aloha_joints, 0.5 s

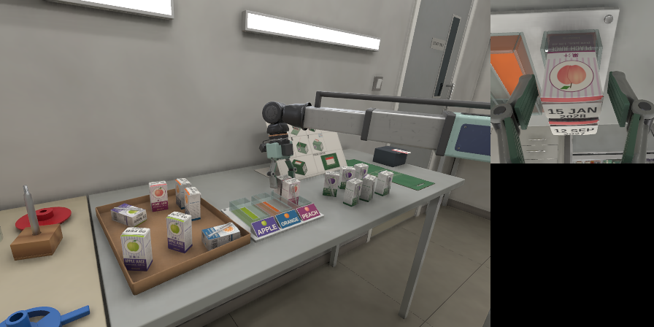R joints 64 91 144 145 7 -105 26, 374 -614 70, 0 26 -96, -100 -2 0, 68. Torso joints 641. Base. Camera 906 -25 386, -52 -80 -31, -84 53 3
[1.122, 1.582, 0.144, 0.145, 0.115, -1.825, 0.446, 0.71, 0.641, 0.000, 0.000, 0.000]

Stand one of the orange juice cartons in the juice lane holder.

[1.099, 1.705, 0.122, 0.123, 0.117, -1.707, 0.321, 0.71, 0.641, 0.000, 0.000, 0.000]
